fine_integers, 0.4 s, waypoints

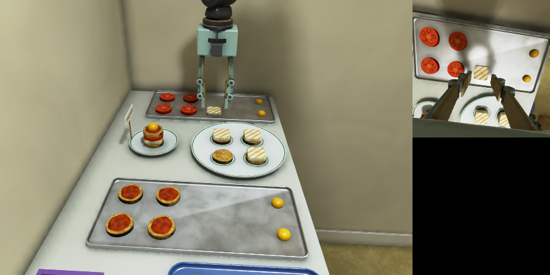R 615 -593 56, -1 2 -100, -100 0 1, 63. Camera 621 340 521, 2 -83 -55, -100 -4 3
61543,-59278,5619,-22183,22123,333,6260

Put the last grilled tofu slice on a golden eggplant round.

61778,-60070,5019,-22159,22281,-23,6260
